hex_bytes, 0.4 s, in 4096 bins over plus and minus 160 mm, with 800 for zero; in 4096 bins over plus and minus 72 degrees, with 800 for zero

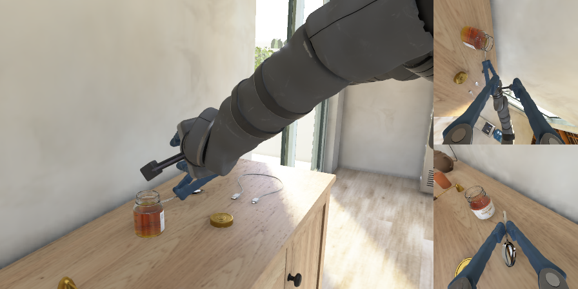R -94 391 914, -73 57 -37, -44 2 90, 4. L -71 228 738, -29 34 89, -27 -92 27, 32. Camera 445, 0 27 96, 100 0 0

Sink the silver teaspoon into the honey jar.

8F979174789380A817FEF7F87FF843800800800BD9
